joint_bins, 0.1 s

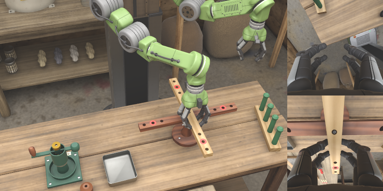R joints -30 23 28 54 134 118 79, 584 63 942, 19 -1 -98, -1 100 -1, 25, tips 19 -21 146, 18 20 145, -18 20 146, -18 -21 146. L joints 43 -35 72 82 115 157 137, 330 411 987, 7 -1 -100, -39 -92 -1, 44, tips 18 30 147, 18 -30 146, -18 -30 146, -18 30 146. Torso joints 789. Base. Camera 1383 -349 2003, -67 18 -72, 26 97 0

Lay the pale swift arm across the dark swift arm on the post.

128 128 126 128 129 126 129 22 128 128 128 128 128 128 128 128 128 128 128 128 128 128 128 128 128 128 128 90 128 128 128 128 128 128 128 128 128 128 128 128 128 128 128 128
